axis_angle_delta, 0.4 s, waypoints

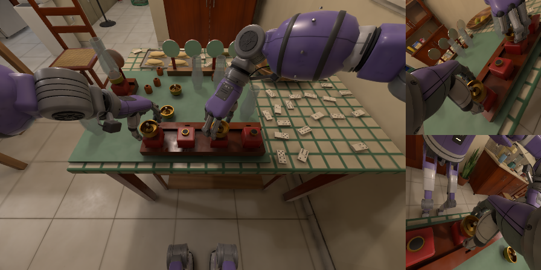R 452 -53 120, -1 1 -100, -73 69 1, 65, tips 15 7 124, 24 86 125, 6 86 125, -10 40 66. L 452 167 118, -1 1 -100, -88 47 1, 66, tips 15 -6 125, 24 -87 125, 6 -87 125, -10 -40 66. Base. Head 0 56. Camera 174 0 482, 57 0 -82, 0 -100 0

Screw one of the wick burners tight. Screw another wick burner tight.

right position: -0.1 -0.1 0.0; rotation: 0.00 -0.01 1.00 47.9; thumb: 0.0 0.0 0.0; index: 0.0 0.0 0.0; middle: 0.0 0.0 0.0; ring: 0.0 0.0 0.0
left position: 0.0 0.1 0.1; rotation: 0.00 -0.01 1.00 48.2; gripper: 6.6; thumb: -0.1 0.0 0.0; index: 0.0 0.0 0.0; middle: 0.0 0.0 0.0; ring: 0.0 0.0 0.0
base: 0.0 0.0 0.0
head: 0.0 -0.1
